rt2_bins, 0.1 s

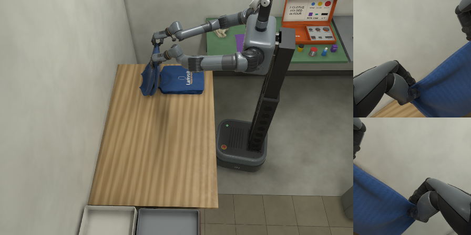R 762 -168 283, 33 7 -94, 92 18 34, 3, tips 12 32 124, 24 50 125, 6 52 126, -13 51 122. L 719 34 281, 33 6 -94, -93 -18 -33, 4, tips 21 -31 124, 24 -52 125, 6 -51 125, -13 -48 121. Base. Camera 167 1461 1758, 16 -56 -81, -97 -22 -5

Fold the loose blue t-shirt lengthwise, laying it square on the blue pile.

0 120 126 126 128 129 128 255 128 128 128 128 128 128 128 128 128 128 128 128 120 127 127 128 129 128 254 128 128 128 128 128 128 128 128 128 128 128 128 128 128 128
